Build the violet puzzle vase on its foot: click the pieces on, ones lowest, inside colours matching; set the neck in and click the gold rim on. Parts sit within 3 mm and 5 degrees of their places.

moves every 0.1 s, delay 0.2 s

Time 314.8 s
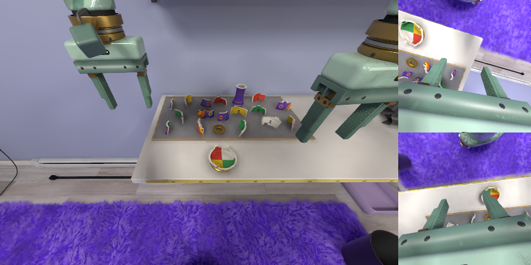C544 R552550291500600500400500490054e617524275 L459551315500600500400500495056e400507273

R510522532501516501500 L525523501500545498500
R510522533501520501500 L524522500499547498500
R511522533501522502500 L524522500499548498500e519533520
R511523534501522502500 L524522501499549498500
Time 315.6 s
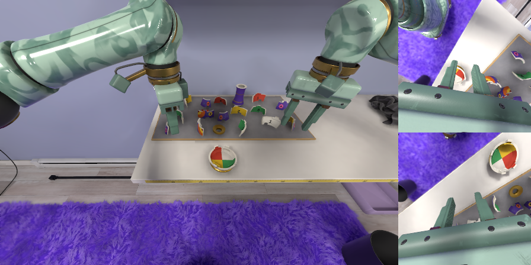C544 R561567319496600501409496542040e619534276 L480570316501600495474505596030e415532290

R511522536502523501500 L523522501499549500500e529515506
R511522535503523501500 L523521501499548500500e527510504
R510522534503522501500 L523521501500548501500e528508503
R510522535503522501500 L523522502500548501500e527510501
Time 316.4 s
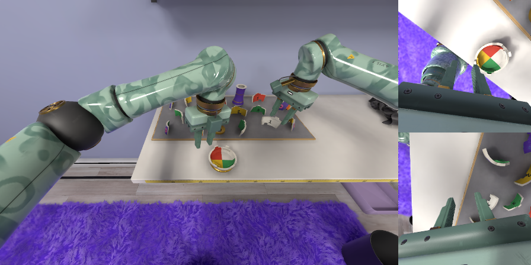C544 R571587350496600508456491590040e613544284 L501589318490599496594511533030e440549294

R511521536503522500500 L524520504502548501500e523516495
R510519534503521500500 L523519503502545500500e520513495
R509517530503519500500 L521517503502540500500e516513494
R507513523502515500500 L516513502502531500500
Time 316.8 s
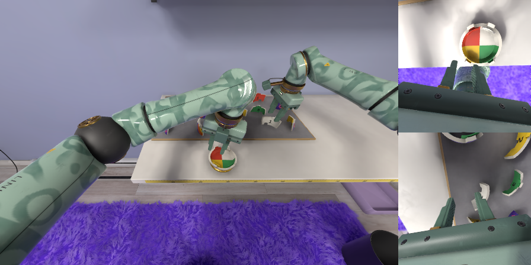C544 R576596366498599512488488599040e605548291 L511597320487599504591513462030e451556292

R504509516502510500500 L511510501502521500500
R501504509502505499500 L506505501501512500500e503501499
R500501503501502499500 L502502500
hold
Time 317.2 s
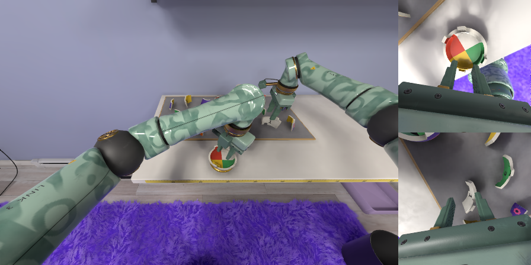C544 R578601375501599514507486599040e597551296 L518603321490599510568514428030e457563290

L500501500
R500501500
B501497502
B502491506
B504482511
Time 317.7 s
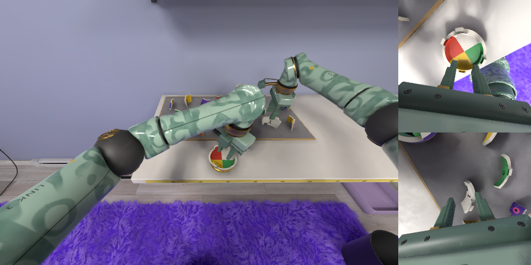C544 R579601375502599514508486599040e596551297 L518603321490599510566515427030e457562290

B506473517
B508465523
B510457528
B512451532
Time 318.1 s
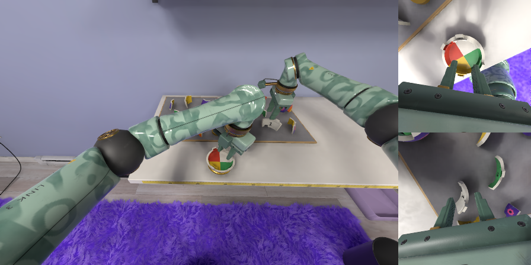C544 R579601375502599514508486599040e597551297 L518603321490599511567514427030e458562290

B513446535
B514442537
B515440539
B515439540
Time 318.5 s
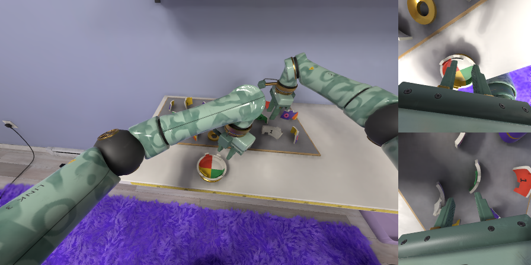C544 R579601375502599514508486599040e596551297 L518603321490599510567514427030e457562290

B515439539
B514440538
B514444536
B513449533
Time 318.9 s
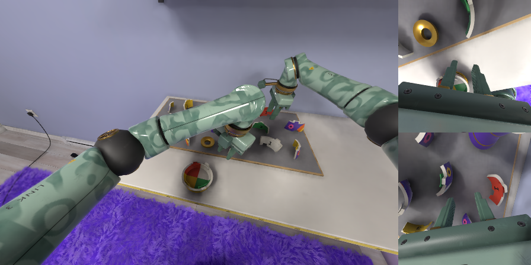C544 R578601375502599514508486599040e596551297 L518603321490599510567515427030e457562290

B511454530
B509461525
B507469520
B505478514
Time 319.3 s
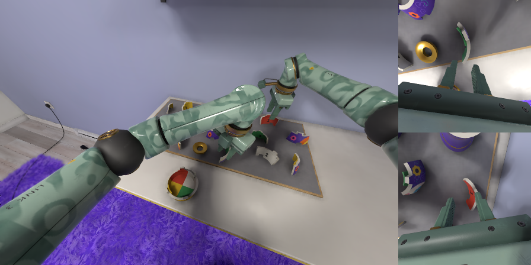C545 R578601375502599514508486599040e596551297 L518603321490599510567515427030e457562290

B503487509
L499500499
hold
hold
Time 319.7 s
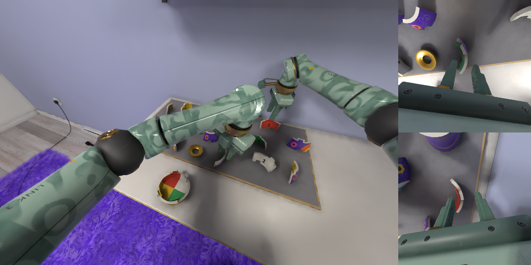C545 R578601375501599514508486599040e596551297 L518603321490599510567515427030e457562290

hold
R502502495500502500500 L499502496
R502503491500504500500 L496503493
R502510492500504501500 L496511494500501500500
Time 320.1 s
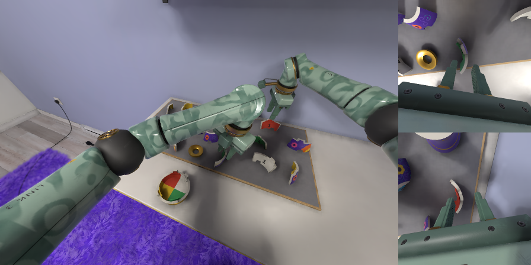C544 R578601375502599514508486599040e596551297 L518603321490599510567515427030e457562290

R502518496500503501500 L496520498
R501524501 L497526501500500500500
R501525503 L497526502
R500518502 L498520502
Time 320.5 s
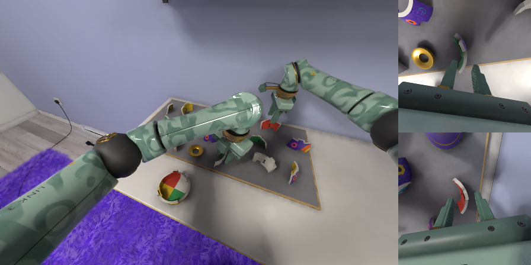C544 R579605373502599514514486598040e599554295 L517607319490599511566515426030e455566290

R500511501 L499512501
L500506500
R500502499
hold
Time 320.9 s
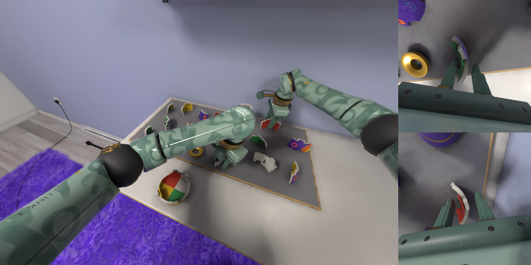C544 R580613374502599514514486598040e597558295 L516616320490599510566515426030e455571288

hold
R500500500500500500460 L500500500500500500470
hold
hold
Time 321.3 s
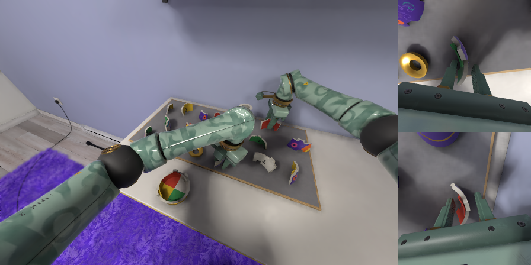C544 R580614374502599514514486598040e597558295 L516616320490599511566515426030e455572288

hold
hold
hold
hold
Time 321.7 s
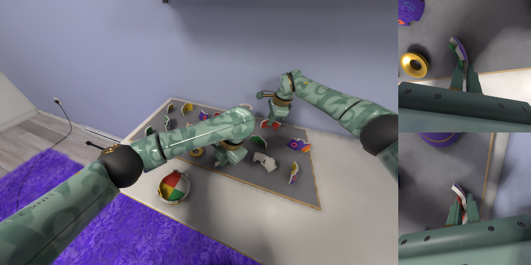C544 R580613374502599514514486598010e597558296 L516616320490599511566515426008e455572288

hold
L500502500
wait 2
R500495499 L500495500
R498487498 L498487500
R488478492500499500500 L487479500
R474474485500498500500 L474476500
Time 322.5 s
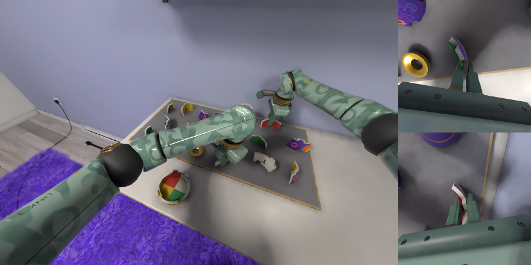C545 R580611373502599514514486598010e598557295 L516614320490599511566515426008e455571288

R458477476499496500500 L459480501
R447482470497493500500 L447485503
R442487467496490500500 L441490503
R441490466497490500500 L440493503e447496496
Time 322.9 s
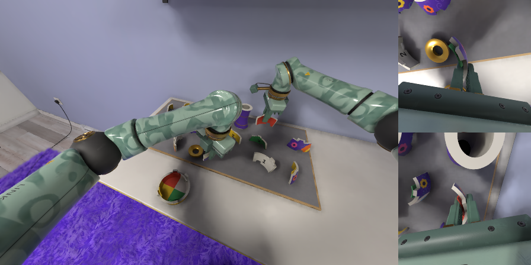C544 R566601366501599514509486599010e600553294 L502604321491599511566515426008e443565292

R441493465497490500500 L441495503
R440494465496490501500e478499512 L441496503
R440495466496490500500e473500513 L440498503
R440496466497490500500 L439499503
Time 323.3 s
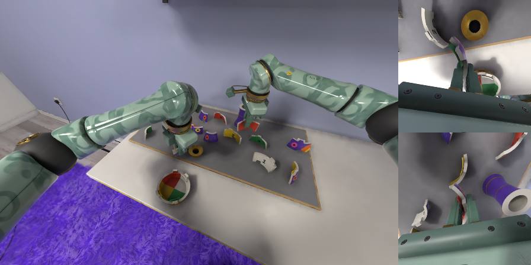C544 R540597352500600510494490599010e596550297 L476601322491599511566515426008e420564290

R440496466497489500500 L440499503
R441496466497489500500 L440500503500500500500
R442497466497490500500 L440501503e464505474
R441498466498490500500 L440501503e468505474
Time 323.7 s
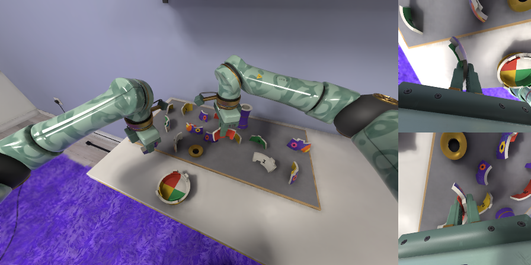C544 R514595337499600505478495598010e583550303 L450600324491599511566514426008e399565282

R441499466498490499500 L441501503e472503474
R443499467497490499500 L442501503
R449499470498491500500 L447501503
R456500474498492500500e458500497 L455501503
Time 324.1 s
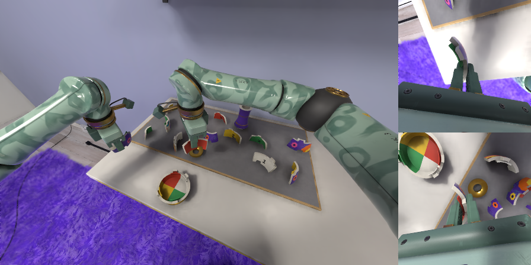C544 R488594322501600501464499593010e562549307 L424600325491599510566514426008e385568269

R468501482499494500500 L467500502
R479501488499497501500 L479501501
R490500494500499501500 L490500500
hold
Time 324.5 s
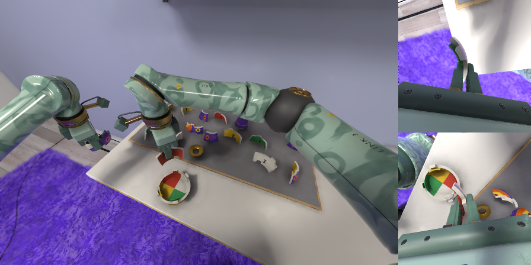C544 R471593312501600499454502589010e544549306 L406599326491599510566514426008e378569261

hold
hold
hold
R501501499
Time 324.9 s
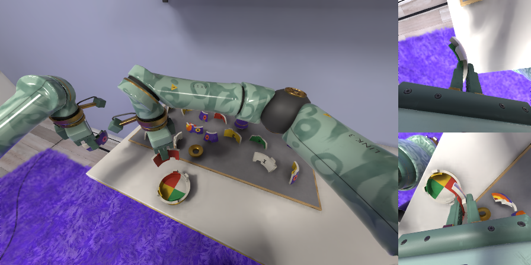C544 R470593311501600499454501589010e541549306 L405599326490599510566514426008e377569260

L501501499
hold
R500501499
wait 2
R501505496498501500500
R502510494496503501500
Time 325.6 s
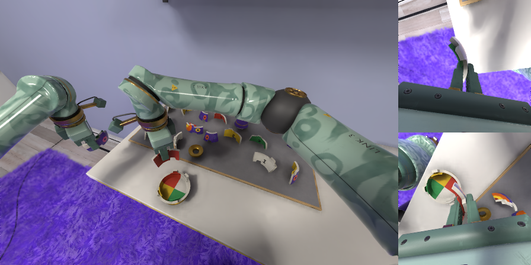C544 R470593311501600499454501589010e541549306 L405599326490599510566514426008e377569260

R502513495
R501515497
R500521498
R500524498
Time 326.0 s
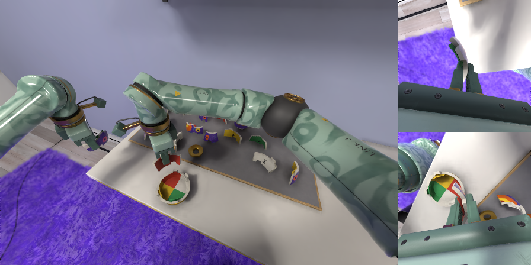C544 R470597309500600495456504590010e542552306 L405599326490599510566514426008e377569260

R501521498
R501516497
R501512498
R501509499
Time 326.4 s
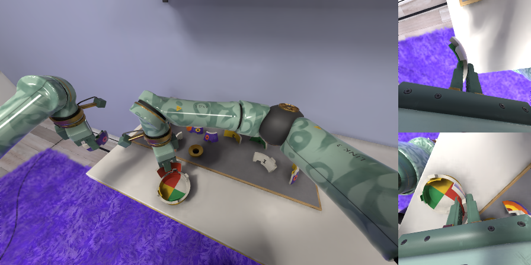C544 R470606309500600495456504590010e543557305 L405599326490599510566514426008e377569260

R501506499
hold
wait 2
R501508499
R501510499
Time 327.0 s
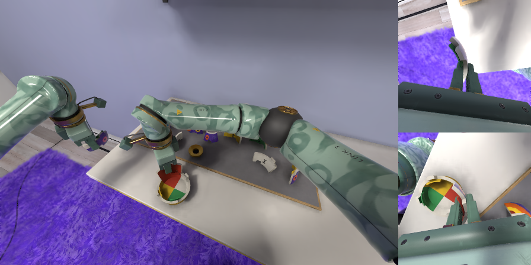C544 R470608308500600495456504590010e543559305 L405599326490599510566514426008e377569260

hold
R501509499
R501506499
R501503499
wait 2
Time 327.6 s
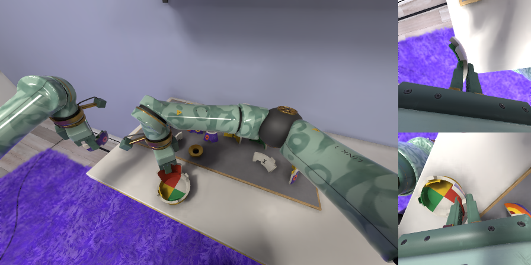C544 R470608309500600496456504590010e543559305 L405599326490599510566514426008e377569261

R500501499
hold
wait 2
R500501499500500500524
hold
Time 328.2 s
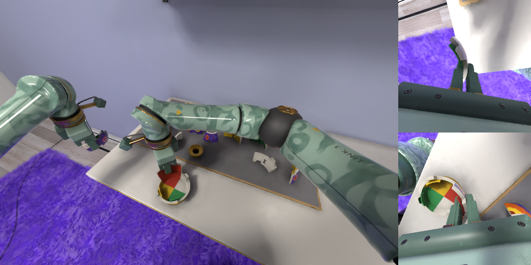C544 R470608308500600495456504590010e543559305 L405599326490599510566514426008e377569260

hold
hold
R501500500
R501495500
R501488500
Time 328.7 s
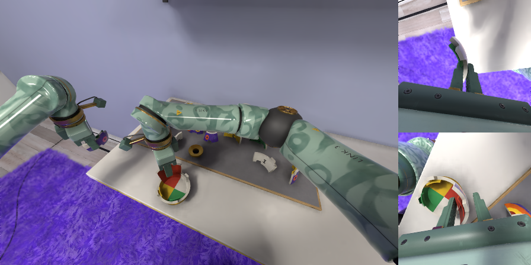C544 R470608308500600495456504590034e543559305 L405599326490599510566514426008e377569260

R501480501
R501473502 L501500499
R511473503499502500500 L507499495
R525477505499505499500 L515498490501501500500
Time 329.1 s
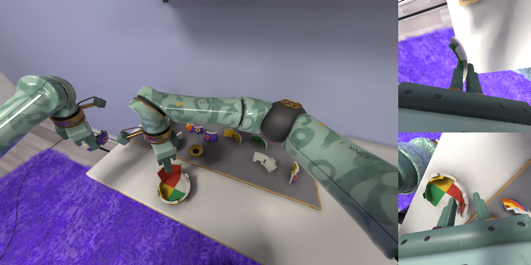C544 R471601309500600496456504590034e543555305 L405599326490599510566514426008e377569260

R541487508499510499500 L527495483500504500500
R553496511498516499496e550503502 L537492477500508500500
R560504511498520499500e555510498 L545492472500511500500
R560508511498521499500 L550492469499514500500
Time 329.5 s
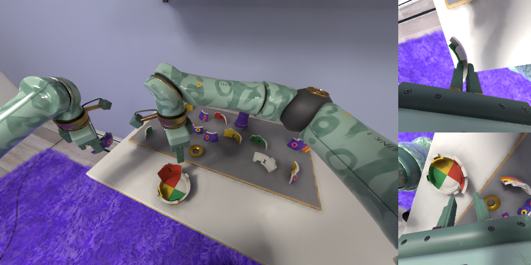C544 R484592312500600494467505594033e553549307 L414597320491599512563515424008e377568260

R560510510497521499500 L553492467499515500500
R560511510497521498500 L554493466499516500500
R559512511498521498500 L553495466499516500500
R559511511498521499500e548507478 L553496466499516500500
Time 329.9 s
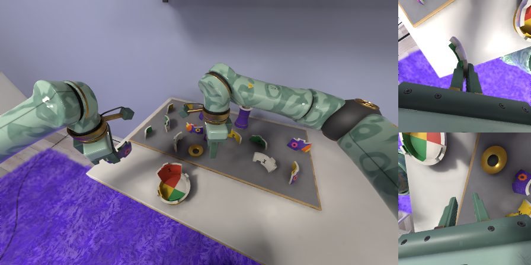C544 R510595317498600491498509600030e578554304 L436593307493599514546516413008e379563265

R559511511498521500500 L554499466499516499500
R559511511497521500500 L554501466499515499500e540494531
R554508510497519499500 L549503469499514500500
R547506509498517499500 L543506473500513500500
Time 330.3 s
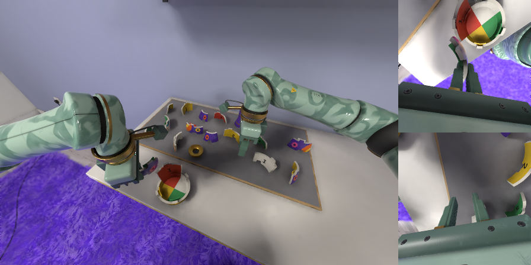C544 R536600322495599489529512595030e599557294 L459592293496599515524515404008e390559277

R535504506499513500500 L533507479500510499500
R523502504500508500500 L522505486500506499500
R512502502500504499500 L511503493500503499500
L504502497
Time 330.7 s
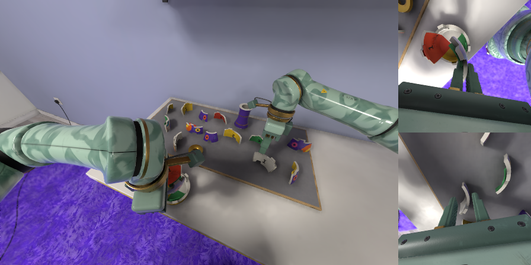C544 R554602326492599487550515585030e612557284 L476594283498599515508515401008e407558287

R500501500
hold
hold
R499507498500501500500 L498510501499501501500
R498515495 L497521503499502502500
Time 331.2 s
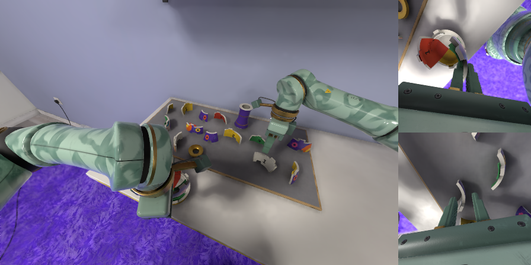C544 R557602326492599487552515584030e613557283 L478594281499599515506515401008e410559288

R498520495500501500500 L498527503
R498521496 L499527502e499527492
R498519497 L499523502500500500500
R499516497 L499517502
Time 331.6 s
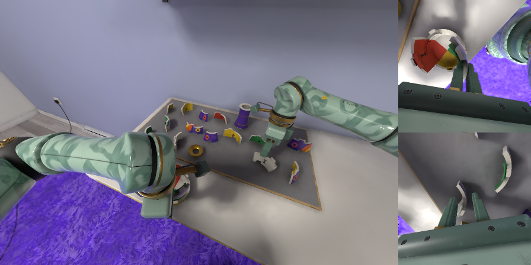C544 R556607325492599487553515583030e613560282 L477601282498599514504514401008e410566286

R500511498 L499512501
R500507499 L500509500
R499504499 L500506500
hold
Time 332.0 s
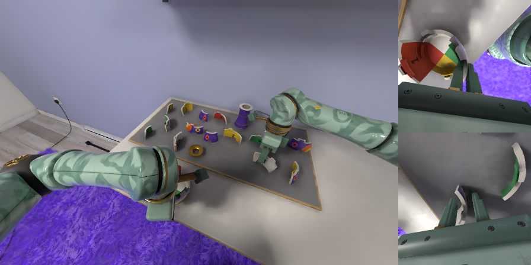C544 R555614324492599487553515583030e613563281 L477609283497599513504513401008e409575283

hold
hold
R500501500500500500470 L500503500
L500502500
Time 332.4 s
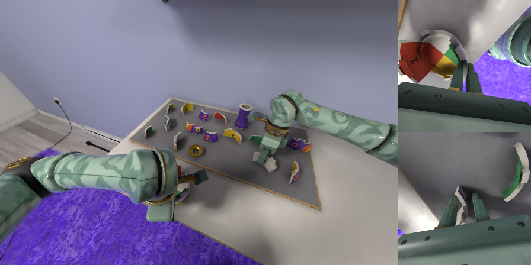C544 R555615324492599487553515583030e613563282 L477610283498599515504515401008e409576283

hold
hold
hold
hold
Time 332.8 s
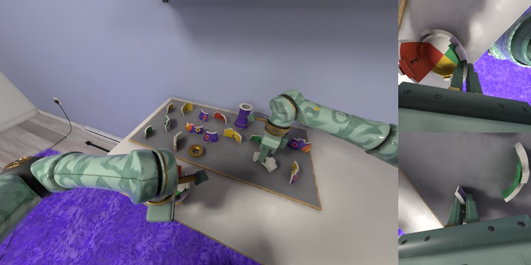C544 R555614324492599487553515583008e613563282 L477610283498599515504515401008e409575283

hold
hold
hold
R500502501
hold
hold
hold
L500501500500500500500
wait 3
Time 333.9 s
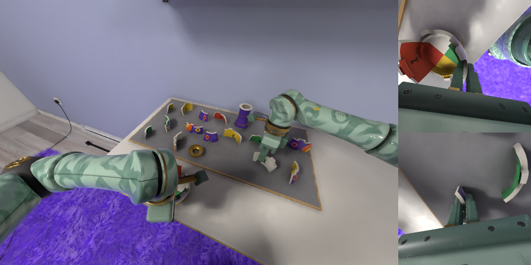C544 R555614324492599487553515583008e613563282 L477610283498599515504515401008e409575283

L500501500500500500522
hold
hold
hold
R500499500 L500498499499500500500
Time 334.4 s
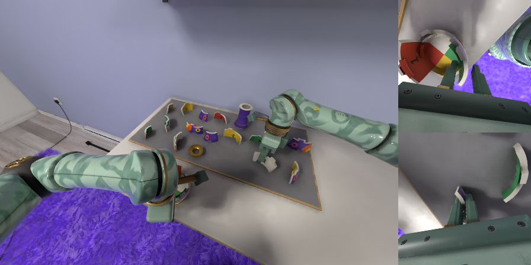C544 R555614324492599487553515583008e613563282 L477610283498599515504515401030e409575283

R500492499 L500491498
R497483498 L500483497499499500500
R491476495 L500476495
R483474489500498500500 L497473500500498500500
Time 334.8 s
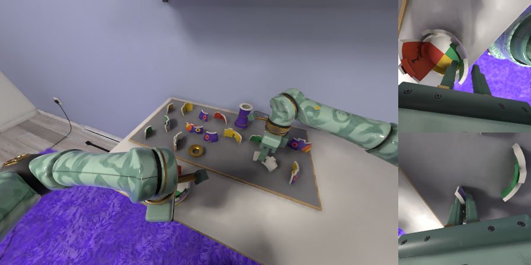C544 R555613324492599487553515583008e613562281 L477608283498599514504514401030e409573284

R472476484500496500500 L488473511499495500500
R464478480500495500500 L476478525498487500500
R460482477500495500500 L466486538496474499500e469484487
R459485476500495500500 L460493546495464498500e468490484
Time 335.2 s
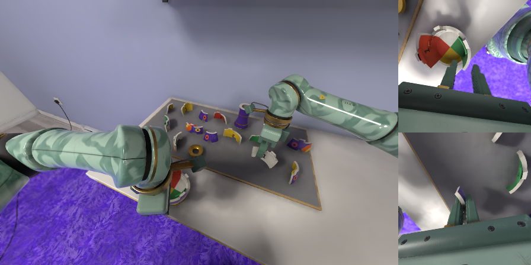C544 R548602320492599488551514585008e611559285 L474596284497599513508513401030e407560287

R459487477499495500500 L458498550495460497500e472492484
R459489477499495500500 L458500551496459497500e478494486
R458491476500494501500 L458502551496458496500
R458492476500494501500 L458504551497458496500
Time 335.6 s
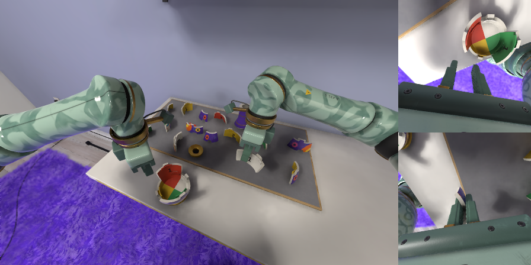C544 R530594310494599487544514588008e600557294 L458591303496600504554505416030e394556280

R458493476500495500500 L458505552498458495500
R458494476500495500500 L459505552499459495500
R457494476500495501500e454501513 L459506553500459495500
R460496477499495501500e455502509 L461505551502460495500
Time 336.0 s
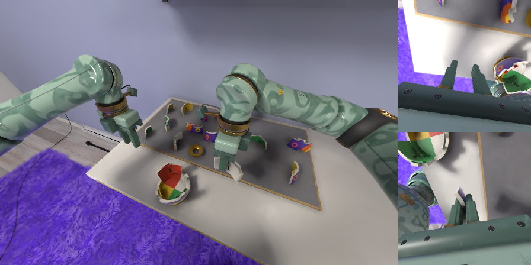C544 R511590299495599487537514592008e584557302 L439592325503600497593496464030e389555277

R464498479499495500500e459499506 L464505546502464496500
R470499483500496501500e465497503 L470503538503470497500
R478500488500498501500e476498501 L479503527503479498500
R487500492500498501500e485499500 L488502517502487500500
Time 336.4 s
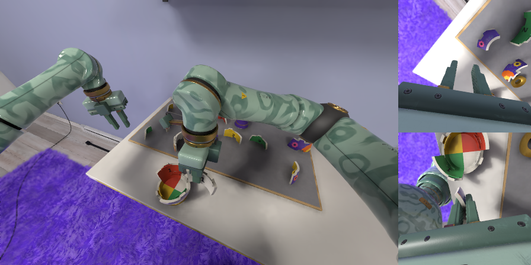C544 R494588289497599486529515594008e564557306 L422593347512599501597488522030e393555279

L495501507501494501500
hold
hold
hold
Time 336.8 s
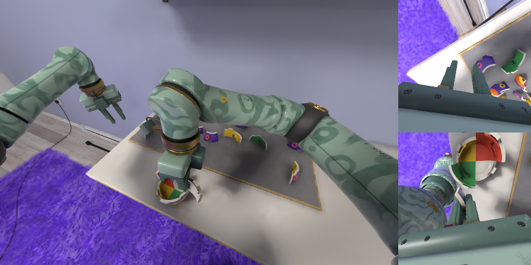C544 R487587286496599486527515595008e557558306 L416594355513599505589486543030e396554282

B500501498
B502506490
B505514478
B507523465
